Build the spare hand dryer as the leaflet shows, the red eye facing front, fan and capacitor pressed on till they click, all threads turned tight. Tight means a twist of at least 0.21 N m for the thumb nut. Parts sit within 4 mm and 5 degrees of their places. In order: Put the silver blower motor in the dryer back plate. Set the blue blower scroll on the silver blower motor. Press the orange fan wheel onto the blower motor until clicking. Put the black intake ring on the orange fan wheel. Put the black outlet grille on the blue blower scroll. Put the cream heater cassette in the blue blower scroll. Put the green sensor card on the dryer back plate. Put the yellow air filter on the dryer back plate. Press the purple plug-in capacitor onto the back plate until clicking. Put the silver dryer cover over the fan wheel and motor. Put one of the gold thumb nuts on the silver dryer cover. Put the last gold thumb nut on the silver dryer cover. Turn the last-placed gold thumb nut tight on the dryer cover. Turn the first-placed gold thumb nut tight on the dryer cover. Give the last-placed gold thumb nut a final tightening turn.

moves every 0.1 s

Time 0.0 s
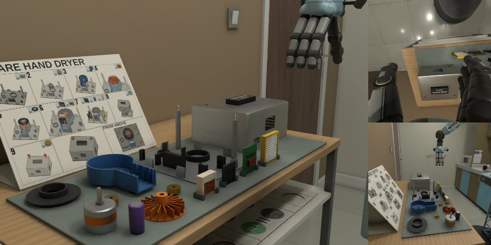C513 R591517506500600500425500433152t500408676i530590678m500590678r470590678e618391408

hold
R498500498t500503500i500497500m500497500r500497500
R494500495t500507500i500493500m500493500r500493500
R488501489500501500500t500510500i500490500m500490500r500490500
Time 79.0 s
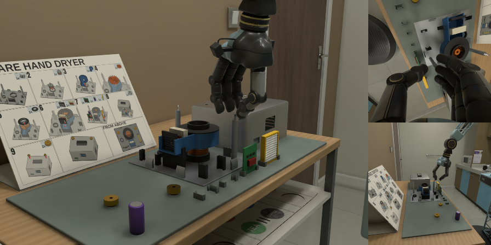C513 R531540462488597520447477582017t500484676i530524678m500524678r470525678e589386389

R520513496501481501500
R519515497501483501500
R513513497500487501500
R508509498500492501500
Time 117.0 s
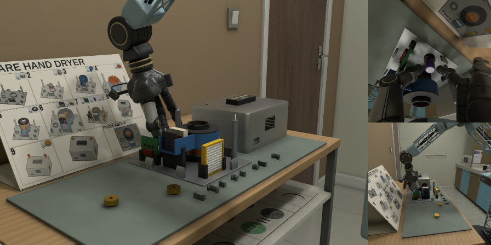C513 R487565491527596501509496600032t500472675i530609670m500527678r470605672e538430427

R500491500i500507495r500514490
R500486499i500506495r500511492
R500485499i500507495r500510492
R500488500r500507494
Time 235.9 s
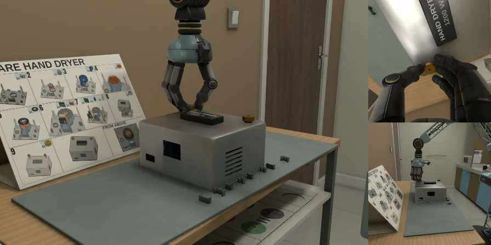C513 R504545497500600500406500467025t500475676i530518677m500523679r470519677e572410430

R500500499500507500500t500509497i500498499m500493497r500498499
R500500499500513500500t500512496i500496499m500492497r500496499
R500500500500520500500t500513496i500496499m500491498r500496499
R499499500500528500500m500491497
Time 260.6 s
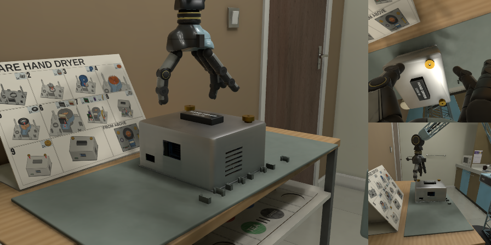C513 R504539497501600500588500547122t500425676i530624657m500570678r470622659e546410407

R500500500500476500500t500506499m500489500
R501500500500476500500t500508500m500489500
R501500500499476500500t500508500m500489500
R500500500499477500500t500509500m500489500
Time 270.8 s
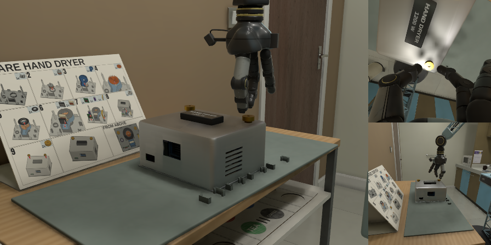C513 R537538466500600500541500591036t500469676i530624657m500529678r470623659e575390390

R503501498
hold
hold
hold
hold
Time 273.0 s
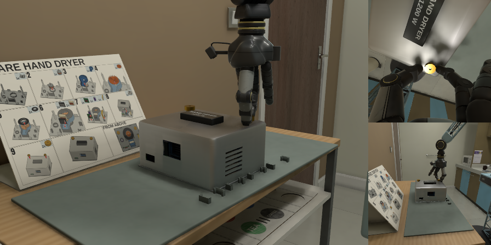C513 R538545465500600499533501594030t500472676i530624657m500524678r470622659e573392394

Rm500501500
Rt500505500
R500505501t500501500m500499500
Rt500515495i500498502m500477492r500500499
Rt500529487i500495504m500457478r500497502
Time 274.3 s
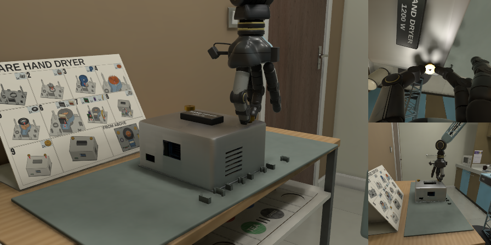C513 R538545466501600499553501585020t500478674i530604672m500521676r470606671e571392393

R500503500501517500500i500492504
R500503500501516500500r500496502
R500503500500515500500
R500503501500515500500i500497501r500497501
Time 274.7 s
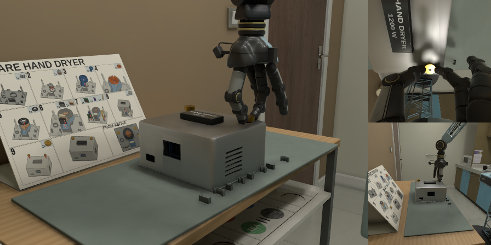C513 R538545466500600499573501569019t500478674i530597676m500521676r470601674e569392392

R500503500500515499500r500497501
R500503500500515499500r500496502
R500503501500515500500r500496502
R500503500500510500500
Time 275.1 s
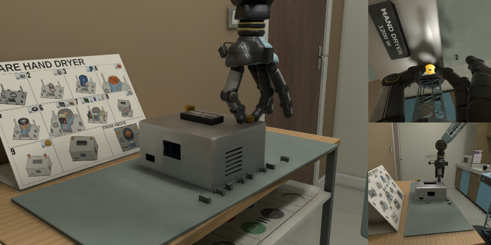C513 R538545466500600499585500552019t500478674i530594676m500521676r470596676e568393391

hold
hold
R500503500500509500500
R500503500500516500500
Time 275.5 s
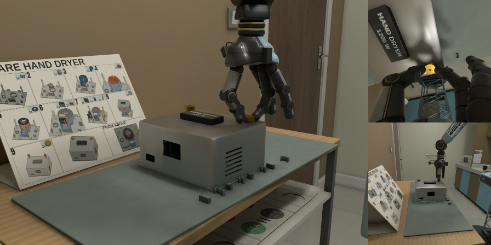C513 R538545466500600499589500545019t500478674i530594676m500521676r470596676e567393391

R500503500500519499500
R501503500500520499500
R500503500500520500500
R501503500500519500500
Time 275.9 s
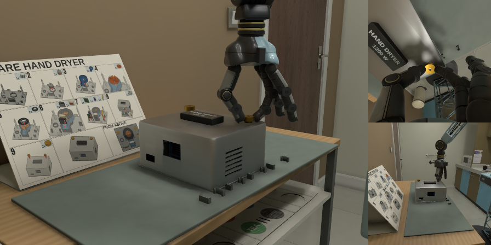C513 R538545466500600499598500519019t500478674i530594676m500521676r470596676e565393390

R501503500500512499500
R500503500500505499500
hold
hold
R501503501500507500500
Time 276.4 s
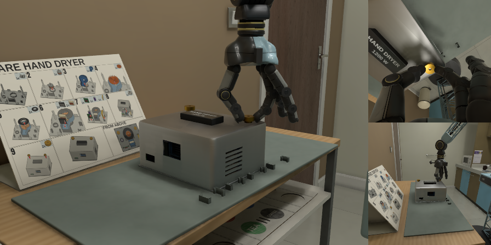C513 R538545465500600499599500513019t500478674i530594676m500521676r470596676e564393389

R501503501500511500500e492503497
R501503500500513499500
R500503500500513499500
R501503501500513500500
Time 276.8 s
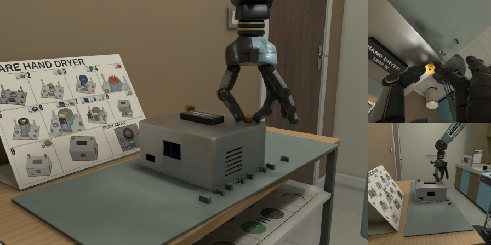C513 R538545465500600499600500498019t500478674i530594676m500521676r470596676e562394388

R501503501500513500500
R501503501500509499500
hold
hold
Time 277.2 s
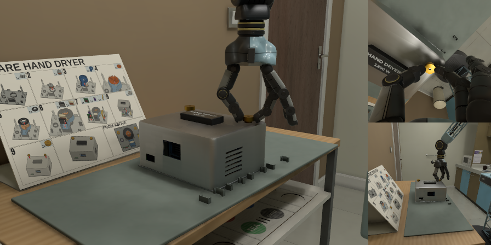C513 R538545465500600499599500487019t500478674i530594676m500521676r470596676e561394387

Rt500526488m500458477r500499500
Rt500509497m500484495
Rt500499500m500500501r500501500
Rr500501500
Rm500501500
Rt500500499m500501500
Rt500498500m500503500
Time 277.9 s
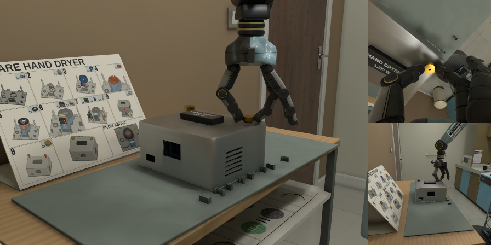C513 R538545466500600499599499486024t500476674i530594676m500522676r470596676e561394387

Rt500492501i500510495m500509501r500509495
R500503500t500487502i500519489m500513502r500517490
Rt500485502i500520488m500515502r500517490
Rt500485503i500518488m500514502r500516489
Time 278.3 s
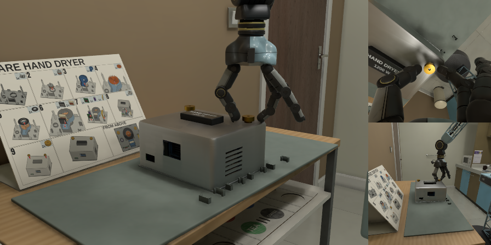C513 R538545466500600499599500486037t500469674i530610667m500529677r470610668e561394387

Rt500487502i500513491m500513502r500513490
R500503500i500508494r500510492
R500500500t500499501i500504497m500499501
R500495500t500514498i500499501m500481496r500498501
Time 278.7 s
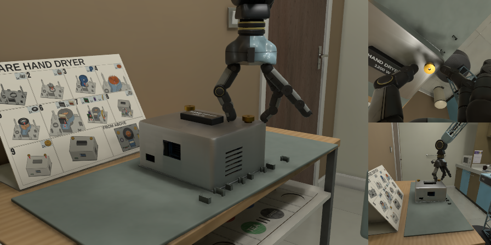C513 R538545466501600499599499486051t500461676i530624658m500535678r470624658e561394387

R500485500t500529492i500495504m500460486r500494505
R501475498t500539485i500492507m500449474r500492506
R503467494t500492502i500503497m500516505r500505496
R506462489
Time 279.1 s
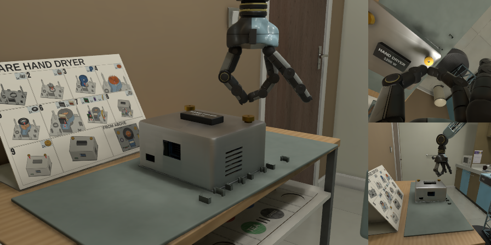C513 R539533464500600500599500486009t500479672i530620661m500512672r470621660e567391382

R510461483r500506495
R512463480
R510468481
R508475485
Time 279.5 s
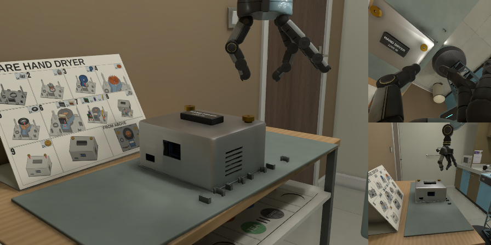C513 R543519457500600500599500486045t500465676i530624657m500533678r470624657e586384372

R505484490
R503490494
hold
R501499499
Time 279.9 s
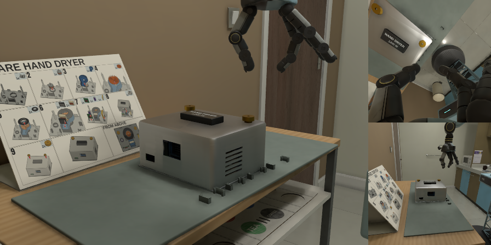C513 R544514454501600500599499486045t500465676i530625657m500533678r470624657e593382370

hold
hold
hold
hold
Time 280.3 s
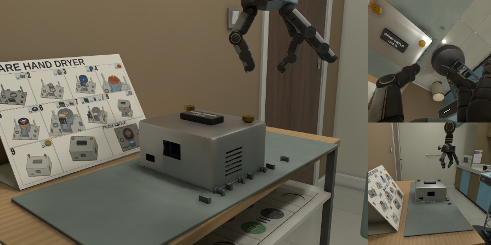C513 R544514454501600500599499486045t500465676i530625657m500533678r470624657e593382370

hold
hold
hold
hold
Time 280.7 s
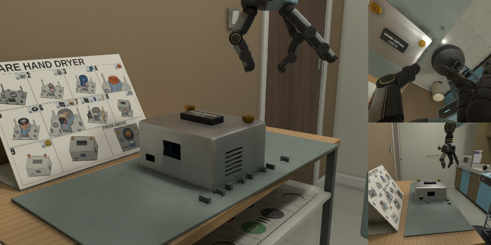C513 R544514454501600500599499486045t500465676i530625657m500533678r470624657e593382370

done
